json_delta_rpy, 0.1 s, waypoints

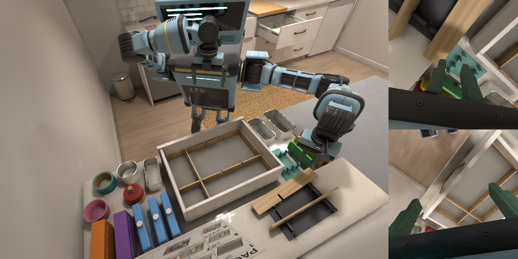R 293 59 363, 0 0 -100, 0 100 0, 110. L 493 469 203, 0 0 -100, -39 -92 0, 25. Base. Camera 957 198 802, -65 -21 -73, -26 97 -6

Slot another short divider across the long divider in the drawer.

{"right": {"position": {"x": 0.2, "y": 0.0, "z": -0.2}}, "left": {"position": {"x": 22.1, "y": -10.3, "z": -3.8}, "rotation": {"roll": 0.7, "pitch": -0.1, "yaw": -4.6}, "grip": 0.52}, "base": {"forward": 0.0, "left": -0.1, "turn_left": 0.0}}
